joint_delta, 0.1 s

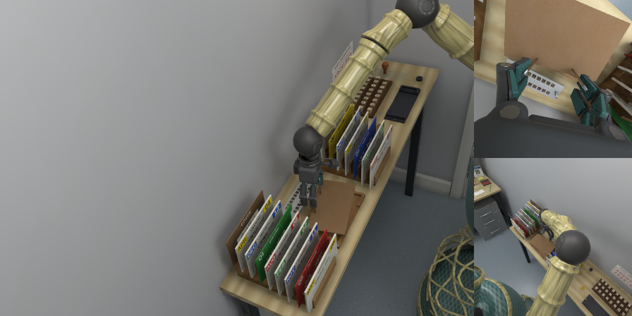R joints 136 -10 53 93 -36 -57 56, 612 277 104, 1 0 -100, -22 98 0, 84. Torso joints 457. Base. Camera 105 1182 1317, 47 -54 -70, -84 -52 -17

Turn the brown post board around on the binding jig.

R474506540486457471378488 B500500500
